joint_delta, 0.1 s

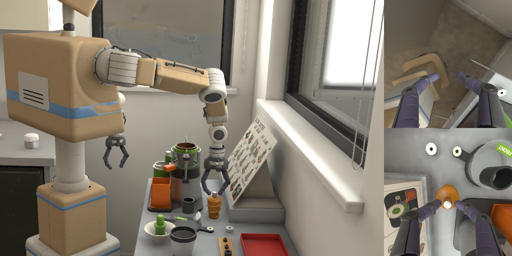R joints 81 26 -127 68 -49 6 3, 431 -314 867, 0 0 -100, -70 72 0, 25, tips 0 -21 146, 0 21 147. L joints 73 21 -119 74 -51 -6 -53, 386 239 833, 0 0 -100, 95 -30 0, 35, tips 0 26 146, 0 -26 146. Torso joints 647. Base. Camera -775 -1276 1525, 72 65 -26, 68 -73 4

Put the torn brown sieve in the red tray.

R531517510541475495511517t500488500i500512500 L500500500500500500500501t500500500i500500500 B500500500
